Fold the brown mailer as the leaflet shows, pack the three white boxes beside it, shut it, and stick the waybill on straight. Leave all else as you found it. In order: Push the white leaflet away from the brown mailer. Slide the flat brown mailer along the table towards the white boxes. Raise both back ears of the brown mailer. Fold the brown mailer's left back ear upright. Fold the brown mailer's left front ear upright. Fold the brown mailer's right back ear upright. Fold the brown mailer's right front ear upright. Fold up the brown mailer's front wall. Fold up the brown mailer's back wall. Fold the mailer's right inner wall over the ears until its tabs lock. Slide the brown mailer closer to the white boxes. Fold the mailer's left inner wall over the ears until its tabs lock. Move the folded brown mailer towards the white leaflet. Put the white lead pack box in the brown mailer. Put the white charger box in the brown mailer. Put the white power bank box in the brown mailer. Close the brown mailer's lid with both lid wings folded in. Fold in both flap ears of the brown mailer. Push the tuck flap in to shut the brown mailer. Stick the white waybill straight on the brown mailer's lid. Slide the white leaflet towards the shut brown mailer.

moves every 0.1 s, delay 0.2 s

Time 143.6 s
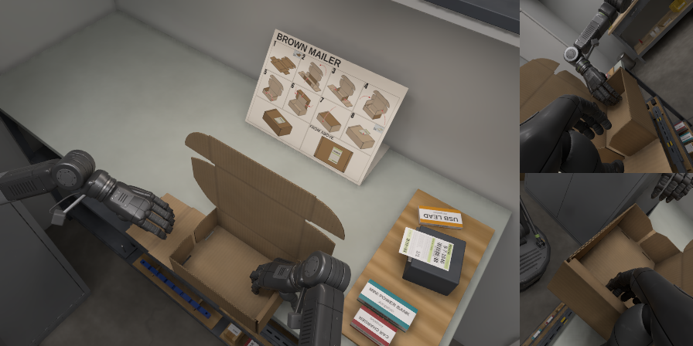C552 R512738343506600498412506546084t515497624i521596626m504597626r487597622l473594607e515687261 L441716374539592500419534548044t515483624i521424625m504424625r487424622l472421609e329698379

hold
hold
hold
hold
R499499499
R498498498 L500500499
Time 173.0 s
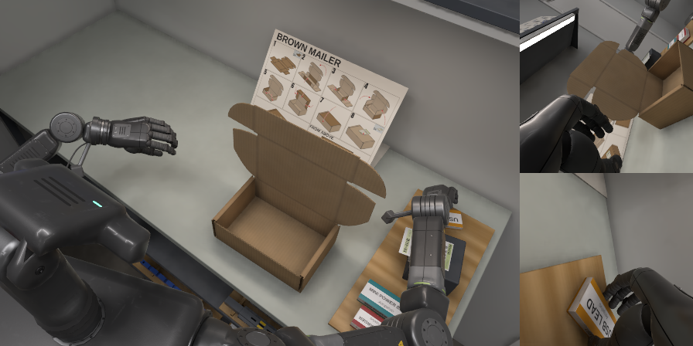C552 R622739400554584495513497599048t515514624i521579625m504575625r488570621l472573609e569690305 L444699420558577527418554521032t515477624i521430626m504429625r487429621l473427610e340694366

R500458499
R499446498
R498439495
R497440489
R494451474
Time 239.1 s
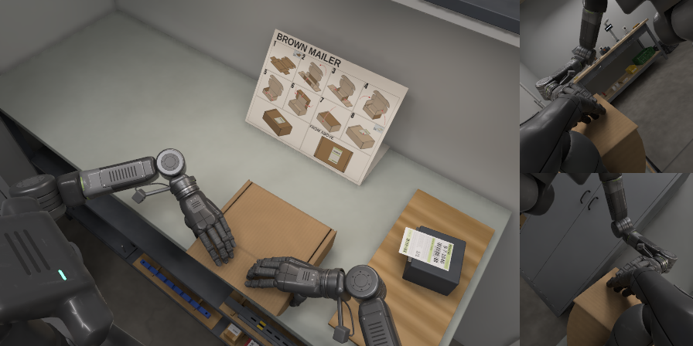C552 R509730343455588513415453524096t515488623i521606624m504607625r487607621l472604602e560695258 L472730369526589463449546573096t515510623i521394624m504393625r488393622l472397603e378698383

Rt500503500
hold
L500500499m499502501
Lt500499500
R499500499m499498501
Rt501501501
hold
Lt501499500
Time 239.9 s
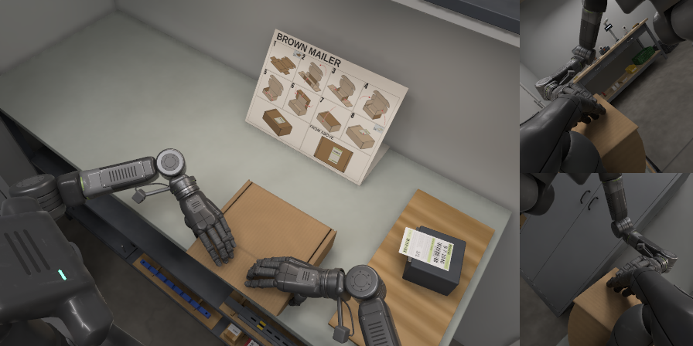C552 R509730343455588513415453524096t515491622i521606624m504607625r487607621l472604602e560695258 L472730369526589463449545573096t515509623i521394624m504393625r488393622l472397603e378698383

hold
R500500500m500497501
Lt500499501m499502500
R501500499 L499500499500500500500
L499500500499500500500
R502500498500500501500
Rt500497500m501496501 L499499501499500500500t500498500
R500500499499500500500t500496500 L499499500500500500500m500502501
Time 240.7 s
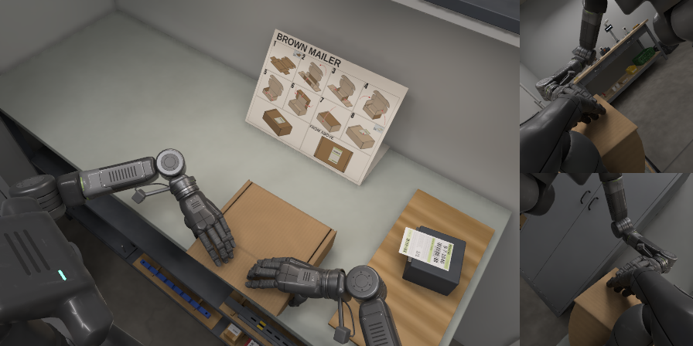C552 R510730342455588513415453524096t515492623i521606624m504607625r487607621l472604602e560695257 L472730369526589462449546573096t516509623i521394624m503394625r488393622l472397603e378698383

R499500500499500498500m501496500 L500500499501500501500t500499500m501502501
Rt499499499 L500500499502500501500
R499501500500500498500 L500500499502500501500t500498501
Re502496500
hold
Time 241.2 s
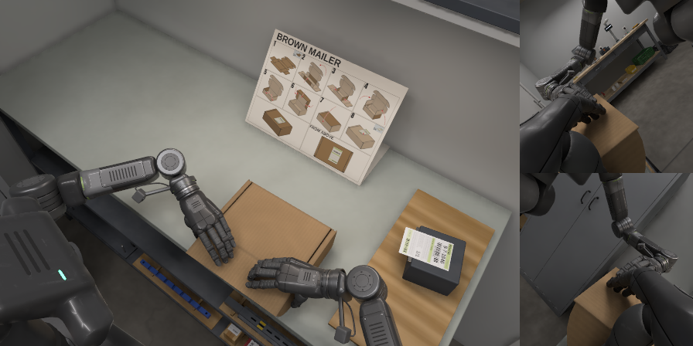C552 R510730342455588513415453525096t516487623i521606624m505607625r487607621l472604602e560695257 L472730369526589463449545573096t516509623i521394624m504393625r488393622l472397603e378698383

Rt500500501m499496501 Lt500499500m500502500
hold
hold
R499500500 L500500499500500500500
R499500500500500500500 L499500500
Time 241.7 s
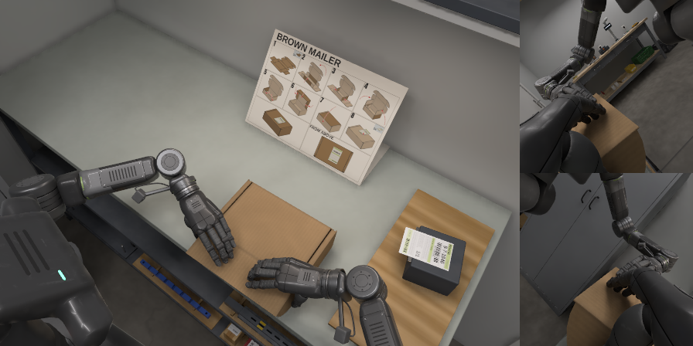C552 R510730342456589513415454524096t515487623i521606624m505607625r487607621l472604602e561694258 L472730369526589463449545573096t516509623i521394624m504393625r488393622l472397603e378698383

R499500500500500501500m499495501 L499500500499500499500
R499500500500500502500
Rt500501500 Lt499500500m500503501
R498500500499500499500m499496501 L499499499501500501500
R498500500499501498500t500502501 L500500499
R498501500499500497500 L500501499502500501500
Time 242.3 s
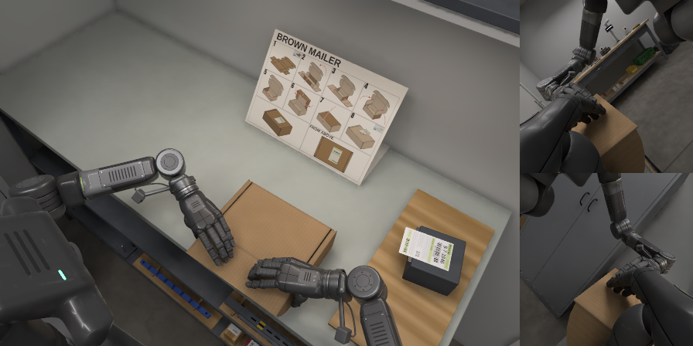C552 R510730342454588513416452524096t515487622i521606624m504606625r487607621l472604602e561695258 L472730369527589463449546573096t516508623i521394624m504394625r488393622l472397603e378698382

Rm499497501
L500501500501500501500
Rt500503501
Rm499497501
hold
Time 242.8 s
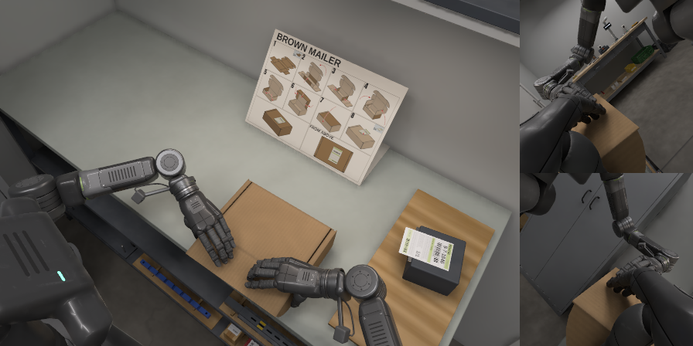C552 R510730342456589513415454524096t515487623i521606624m504606625r487607621l472604602e561694258 L472730369526590464449544574096t516509623i521394624m504394625r488393622l472397603e378698383

hold
R498501501500501500500
hold
R497501502500500501500 L500501500499500500500
R497502503500500502500 L501502500498500499500m499502501
R496503503501500504500 L501503499497500498500
R497503502501500504500m499498501 L501503499497500498500
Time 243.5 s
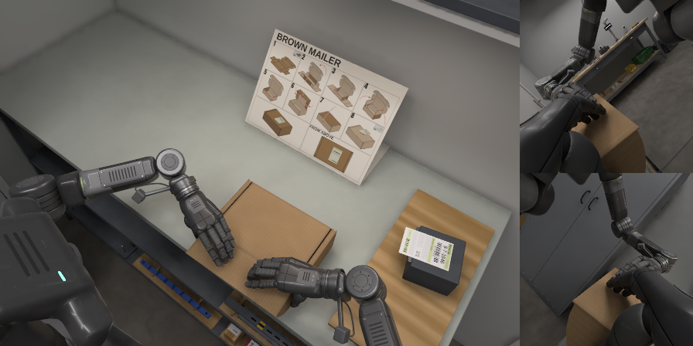C552 R509730343455588513415453524096t515487623i521606624m504605626r487607621l472604602e561695258 L472730369526589463449545573096t516509623i521394624m504394625r488393622l472397603e378698383

R497503502501500504500 L502503499497500498500
R497503503501500503500m499499500 L503503499497500498500m499502500
Rt499504501
Rt499506502m499500500
Rt498507502
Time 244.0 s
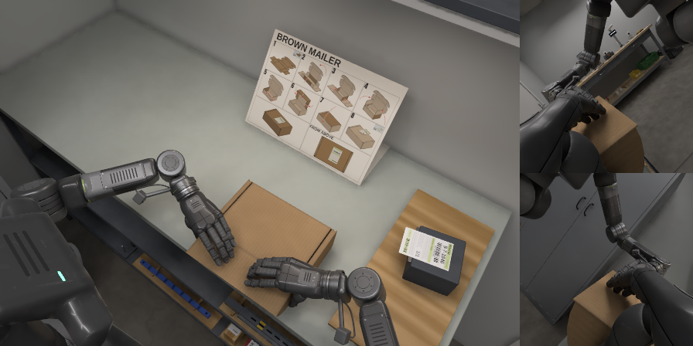C552 R509731343449585515418447523096t516485622i521606624m504605626r487607621l472604602e559697258 L473730369529586459451551571096t516509623i521394624m504394625r488393622l472397603e378700382

hold
Rt498508502m499500500
R497501502500500501500 Lm499501500
R497501501t497509502 L500501499
R498500500500500499500 L499500500501500501500
R499499499499500498500t497510502 L498500500502500501500
R500499499499500498500 L498499501502500502500m499501501
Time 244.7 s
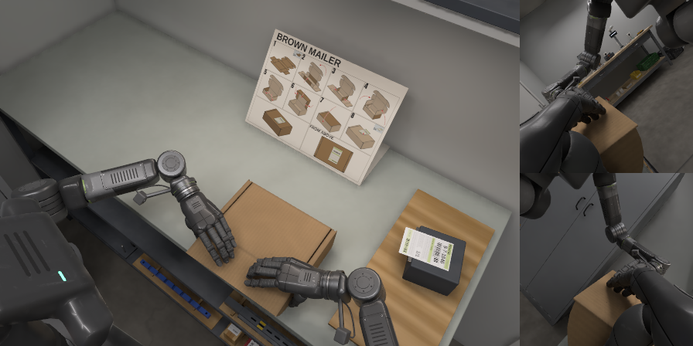C552 R509731343449585515418447524096t516486622i521606624m504606625r487607621l472604602e559697258 L473731369529586459451551571096t516509623i521394624m504394625r488393622l472397603e378700381

R501498498499500498500t498509502 L497499501502500502500t499499500m500501501
R501498498500500497500 L497498501503500502500
R501497497499500496500t498505501m500496501 L497499501503500502500t500502500
R502497497t499503500 L497499501503500502500t500504500
R502498497499500497500t499501500m501495501 L497499500503500502500m501503501
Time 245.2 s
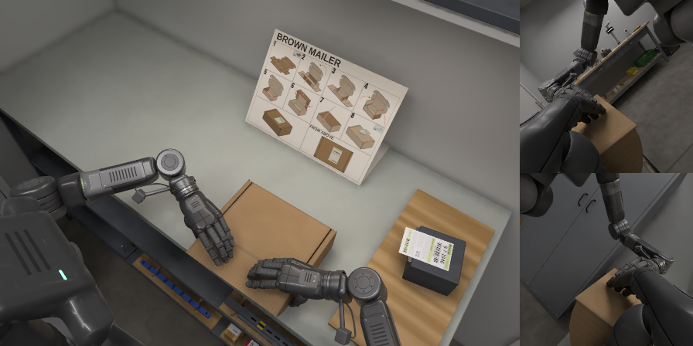C552 R510731342453587514416451524096t514491623i521606624m503609625r487608621l472604602e560696257 L472730370527588462450547573096t515508623i521394624m503392625r488393622l472397603e378699382

R501500498499500496500 L498500500503500502500m501504501
R499501499499500496500t501498500 L498501499503500502500m501505501
R499501499499500496500t502496500m501495501 L499502499504500503500r500501500
R499502500499500496500t502496500 Lm501506501
R499501500m501495501
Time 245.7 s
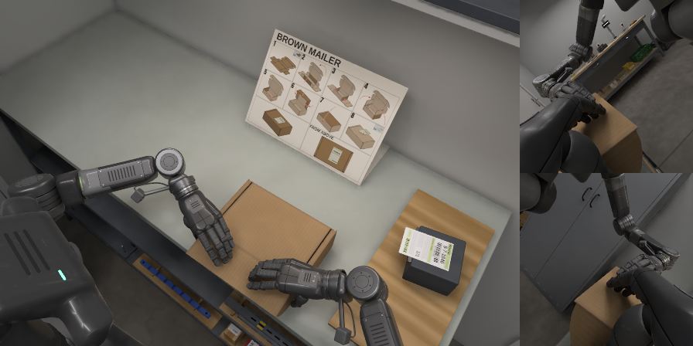C552 R511730342457589513414455525096t513492623i521606624m503608625r487607621l472604602e561694257 L471730370525590465448543574096t515512623i521394624m503391625r488392621l472397603e377698383

Rr500499501 L499501500501500501500m501506501
Rm500495501 Lm501506500r500502501
Rm500495501
Lm500506501
R500501499m500495501 L497497503496501497500
R501500499499501499500 L494493506490501494500
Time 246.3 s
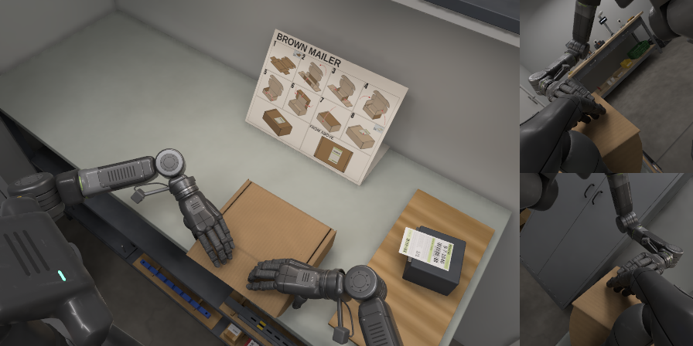C552 R510730342460591512413458525096t515488623i521606624m504607625r488607622l472604602e561694257 L471730370523592467448540575096t515512623i521394624m505393625r488392621l472397603e377697383

R500500496498503497500m500494501 L491487508490498494500
R498499493497506495500 L490481508496492499500m499498500r500499500
R496497488496510491500 L491474508506481507500m499496499e469477504
R494496484494514488500r501498500 L493470508514472516500m500496499
R493495485493515487500 L505472507514466520500
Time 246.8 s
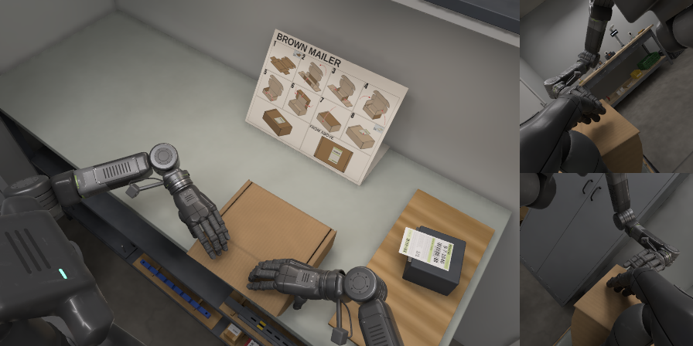C552 R511730341462592513413460529096t515488623i521606624m504608625r487608622l472604602e562692255 L469726372529587460448550569096t515512623i521394624m504398626r488394622l472397603e374698382

R492495489493514488500m500493501r501498500 L519479504510463519500
R493495493493513490500 L531485503504461516500
R493495496492513491500r499500500 L539488502501460514500
R493495497492512491500m501494501r499501500 L544490502499459514500e548500512
R492495497491513490500 L549490502499456515500e565505510
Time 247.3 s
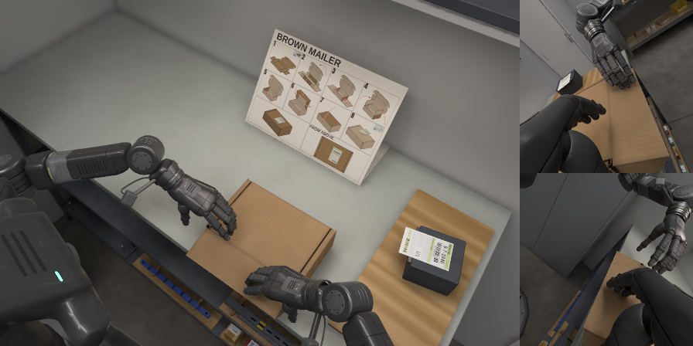C552 R508727335482598510417480551096t515488623i521606624m504606625r488606622l472604602e565684249 L473716376516598488408519535096t515512623i521394624m504394625r488393622l472397603e368683387

R492495497490514489500e503495518 L553490502498452516500
R491494498490514489500 L555489503499450516500
R491494498490515489500 L555491504499451516500
R489494498488517489500m499496501 L553497512499458514500
R487494499486520489500 L549504520499467511500e568479484
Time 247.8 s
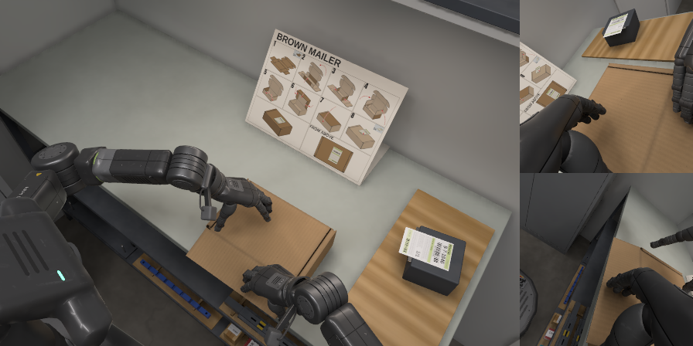C552 R505724334499600499428500569096t515488623i521606624m505605625r488607621l472604602e566682254 L495711378498600491407494463096t515512623i521394624m504394625r488393622l472397603e399681392

R485493501485523489500m499497501 L539515528500480507500
R483493503484525490500m499499501r500497501 L527524529
R484495504486522493500m500502500r499496502 L513531520500498501500
R486497503488518495500m500504499r499495502 L502531506
R489499502491514497500r499495502 L495523495
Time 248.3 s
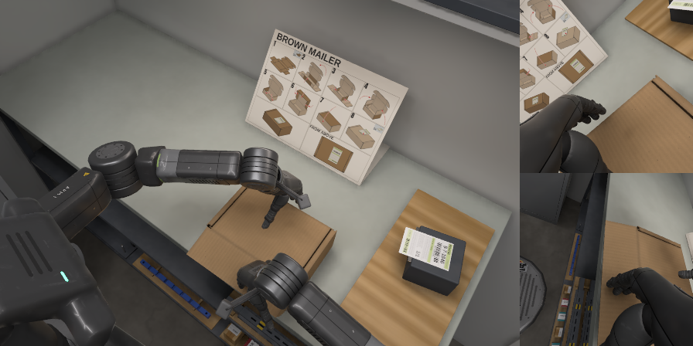C552 R500720333511597477456525586096t515488623i521606624m504602626r488610620l472604602e564684275 L516714388488598486436482425096t515512623i521394624m504394625r488393622l472397603e428674386

R490500501493512498500 L493513491
R494501500495508499500m500501500 L495506493
hold
L498501499
Lt501500500
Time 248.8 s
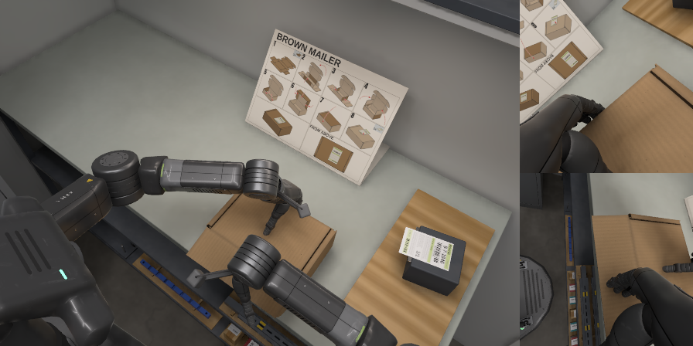C552 R495719335509593464478537590096t515488623i521606624m504606625r487606622l472604602e559684288 L516724388488598486436481425096t515512623i521394624m504394625r488393622l472397603e427680385

R499502498m500501500
R497505500497504500500
R494510503497510500500
R491515505497516500500
R489517507498519501500r499501500 Lt501500500
R489518508500519501500
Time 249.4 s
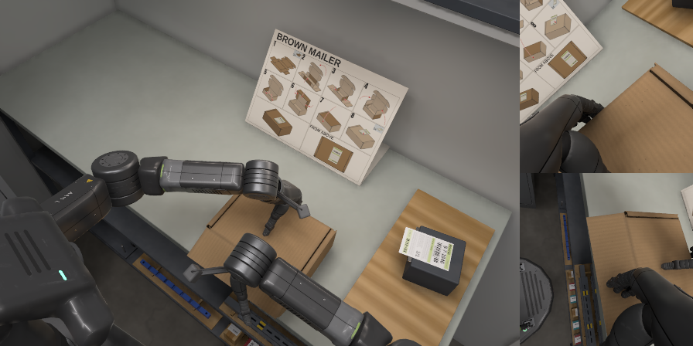C552 R493720336507593463486538592096t515488623i521606624m504606626r488603623l472604602e558685289 L516724387488598486436481425096t515513623i521394624m504394625r488393622l472397603e427680385

R489518509503518501500r500506498
R490517509506516500500r500508498 Lt501499500
R492516508508515499500r500510497 L499500499
R495516507510514498500r500511497
R497517507512513498500m501504499r500513497 Li500502501
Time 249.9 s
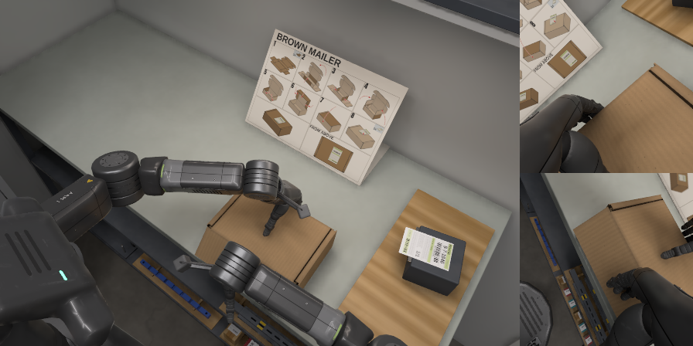C552 R488727340496595469513531594096t515488623i521606624m504604626r487599623l472604603e553691292 L516724388487598486436481425096t515512623i521393624m504394625r488393622l472397603e427680384

R499517508513512497500m501504499r500513497l499501499 Li500503501
R500517508513511497500m501505499r500514496e495512494
R501516509513511496500m500504499r500513496 Li500505502
R502516510514510495500r500512496l499502499 Lt500499500i500505502
R503516512515509494500m499503499r499511496 Li501507503
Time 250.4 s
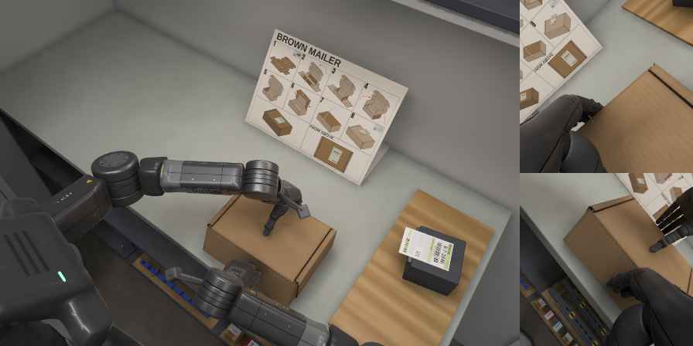C552 R487734344498600492534508594096t515488623i521606624m505606625r488605622l473602603e550698291 L516724388487598486436481425096t515512623i521391623m504394625r488393622l472397603e427680384

R506515513515507493500m498503499 Lt500498500i501509503
R506512512512505495500 Lt501497500
Rm498503499 Li500510504
Rm498504499
Rr500507497 Li500512504m499503501
